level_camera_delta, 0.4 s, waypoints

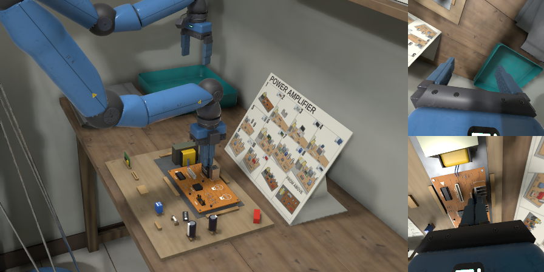R 42 792 1252, 1 100 0, 89 -1 45, 7. L -3 594 1589, 0 100 0, -68 0 73, 94. Base. Camera 870, 2 49 87, 100 -4 0

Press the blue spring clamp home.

R499508500500500500502 L500500500 B500500500
